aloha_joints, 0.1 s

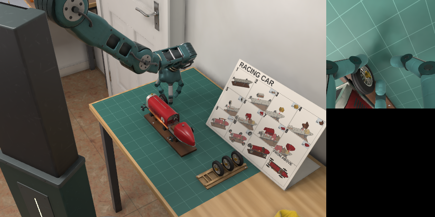R joints 17 36 42 38 -92 69, 537 -71 66, 0 0 -100, 0 -100 0, 46, tips 0 -32 153, 24 14 152, -29 17 153. Torso joints 785. Base. Camera -577 -640 997, 69 37 -62, 47 -88 -2
[0.300, 0.628, 0.741, 0.661, -1.606, 1.211, 0.31, 0.000, -0.032, 0.153, 0.024, 0.014, 0.152, -0.029, 0.017, 0.153, 0.785, 0.000, 0.000, 0.000]

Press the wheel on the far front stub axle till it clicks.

[0.302, 0.625, 0.746, 0.660, -1.608, 1.212, 0.00, 0.000, -0.019, 0.147, 0.012, 0.007, 0.145, -0.012, 0.008, 0.145, 0.785, 0.000, 0.000, 0.000]
